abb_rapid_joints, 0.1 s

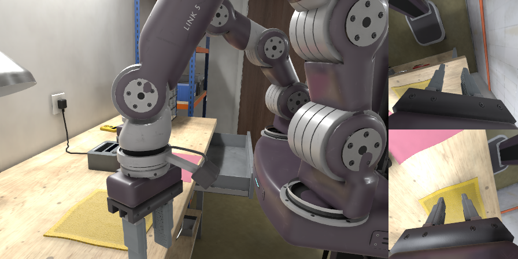R joints -17 31 22 87 0 41 -59, 470 -65 248, -1 -1 -100, -97 24 1, 40. L joints 21 10 14 127 -1 31 -47, 316 289 293, -5 -1 -100, 46 89 -3, 40. Torso joints 775. Base. Camera 215 603 562, 14 -95 -27, -99 -15 4
T_ROB_R: MoveAbsJ [-16.9,30.7,22.1,86.8,-0.4,41.2,-58.8], vmax, fine, tool0;
T_ROB_R: g_MoveTo 40.4;
T_ROB_L: MoveAbsJ [20.8,10.2,13.7,127.5,-1.2,31.3,-47.0], vmax, fine, tool0;
T_ROB_L: g_MoveTo 39.9;
Set_torso [774.7];
Set_base [0.0,0.0,0.0];

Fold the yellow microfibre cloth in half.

T_ROB_R: MoveAbsJ [-16.5,34.9,19.9,81.3,-0.1,44.2,-69.1], vmax, fine, tool0;
T_ROB_L: MoveAbsJ [12.0,13.4,13.5,123.4,-0.6,30.7,-54.7], vmax, fine, tool0;
Set_base [-0.1,0.0,0.0];
